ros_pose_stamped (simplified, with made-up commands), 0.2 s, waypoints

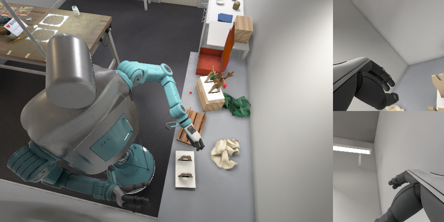R 389 -90 428, 72 70 4, 39 -45 80, 96, tips 15 -12 123, 21 106 124, 4 106 125. L 445 242 225, 43 -14 -89, -87 21 -45, 15, tips 15 -32 124, 22 -62 125, 4 -62 125. Base. Camera 472 -92 1108, -28 42 -86, 82 58 1
right_pose: {position: {x: 0.3893, y: -0.0896, z: 0.4284}, orientation: {x: 0.457, y: 0.521, z: 0.719, w: 0.059}}
right_gripper: {position: 0.0960}
right_thumb: {thumb_x: 0.0150, thumb_y: -0.0120, thumb_z: 0.1231}
right_index: {index_x: 0.0212, index_y: 0.1056, index_z: 0.1242}
right_middle: {middle_x: 0.0040, middle_y: 0.1063, middle_z: 0.1253}
left_pose: {position: {x: 0.4450, y: 0.2417, z: 0.2253}, orientation: {x: -0.599, y: 0.766, z: -0.192, w: 0.133}}
left_gripper: {position: 0.0153}
left_thumb: {thumb_x: 0.0147, thumb_y: -0.0319, thumb_z: 0.1240}
left_index: {index_x: 0.0215, index_y: -0.0620, index_z: 0.1252}
left_middle: {middle_x: 0.0043, middle_y: -0.0624, middle_z: 0.1254}
base: {forward: 0.0000, left: 0.0000, turn_left: 0.000}

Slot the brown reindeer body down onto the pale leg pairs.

left_pose: {position: {x: 0.4207, y: 0.2722, z: 0.2253}, orientation: {x: -0.644, y: 0.729, z: -0.218, w: 0.082}}
left_gripper: {position: 0.0154}
left_thumb: {thumb_x: 0.0148, thumb_y: -0.0316, thumb_z: 0.1241}
left_middle: {middle_x: 0.0043, middle_y: -0.0624, middle_z: 0.1253}
base: {forward: -0.0002, left: 0.0001, turn_left: 0.000}
